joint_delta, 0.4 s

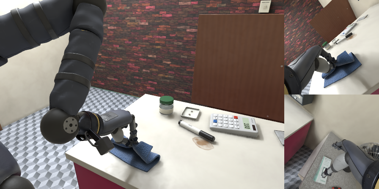R joints 106 5 -82 83 -111 93 -104, 561 79 240, 0 0 -100, 100 0 0, 96, tips 15 -12 123, 21 106 124, 4 106 125, -13 107 122, -28 104 102. L joints -55 130 21 131 53 -103 159, 396 440 34, 9 41 -91, -18 -89 -42, 0, tips 15 -36 125, 24 -48 125, 6 -50 126, -10 -43 56, -22 -42 51. Torso joints 648. Camera 654 75 376, -47 78 -41, 86 51 -2

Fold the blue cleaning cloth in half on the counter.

R500499500498500499499500 L685363442464529582296500t505462480i493518491m498518489r500500500l501500501
